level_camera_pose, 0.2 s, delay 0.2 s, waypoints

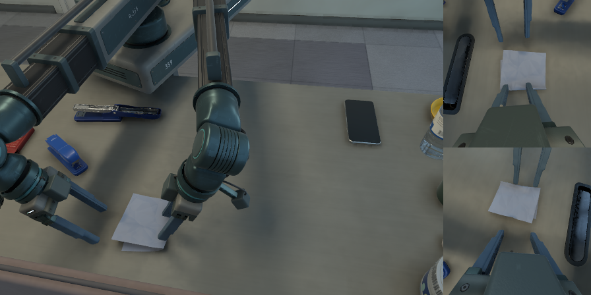R -274 562 321, 45 89 1, 2 0 -100, 58. L -136 559 313, -48 88 2, 4 1 100, 38. Camera 592, -4 74 67, 100 5 0
R431640330545589501502500400058 L466640328452588502504501600038

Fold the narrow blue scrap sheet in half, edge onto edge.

L466642326460592504509500600014
